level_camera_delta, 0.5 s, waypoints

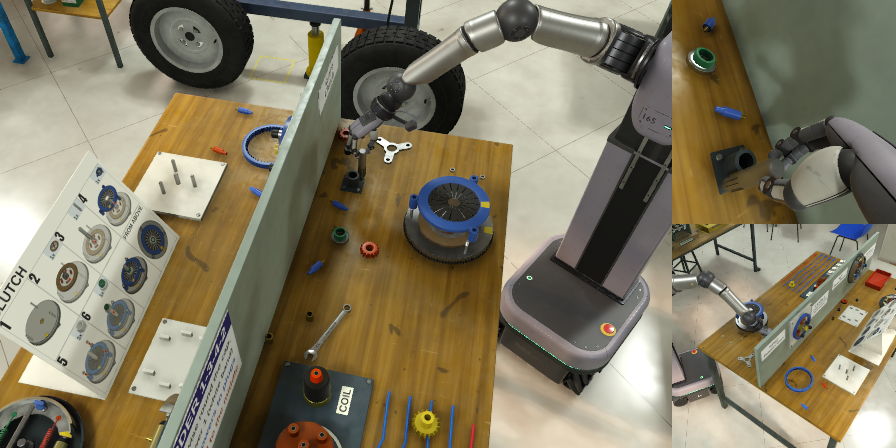R 64 1134 1156, 0 100 0, -96 0 -29, 14, tips 13 25 104, 20 53 106, 5 51 105, -8 33 50. Base. Camera 1244, 0 78 63, 100 0 0

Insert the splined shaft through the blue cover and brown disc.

R500454499500500500486t501512497i499493498m500494497r500501498 B500500500
